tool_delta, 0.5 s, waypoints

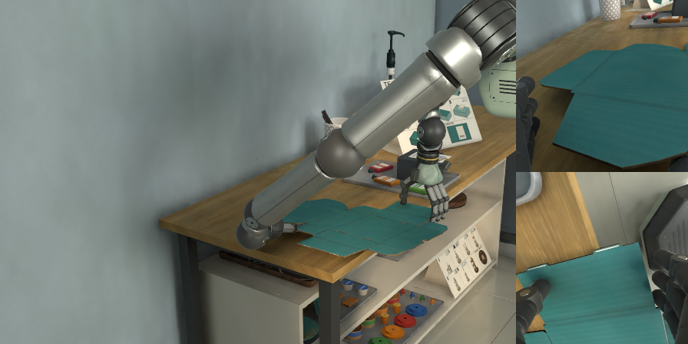R 436 712 1735, -7 99 8, 61 10 -78, 104, tips 0 -62 143, 23 59 147, 0 59 147, -23 60 147. L 20 689 1634, 26 25 93, 93 21 -31, 126, tips 0 76 144, 23 -74 147, 0 -74 147, -23 -74 147. Base. Camera 1473, -1 32 95, 100 4 0

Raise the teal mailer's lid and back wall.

R495500460501500509469t500515502i500482500m500482500r500500500 L499499501500500500500t500500500i500500500m500500500r500500500 B501500500
